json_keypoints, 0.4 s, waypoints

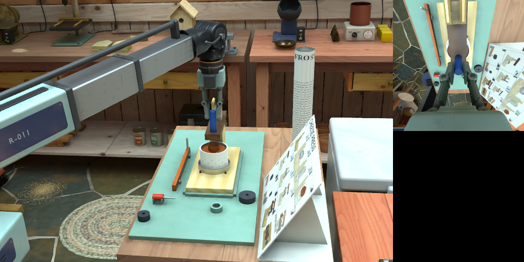R 731 -423 912, 0 0 -100, 1 -100 0, 19. Base. Camera -651 -623 1487, 90 16 -41, 16 -99 -5
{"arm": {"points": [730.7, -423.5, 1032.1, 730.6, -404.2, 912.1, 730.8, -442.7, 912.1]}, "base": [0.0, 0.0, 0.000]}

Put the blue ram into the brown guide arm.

{"arm": {"points": [730.6, -423.7, 1004.9, 730.6, -413.3, 885.0, 730.7, -433.5, 884.9]}, "base": [0.2, 0.0, 0.000]}
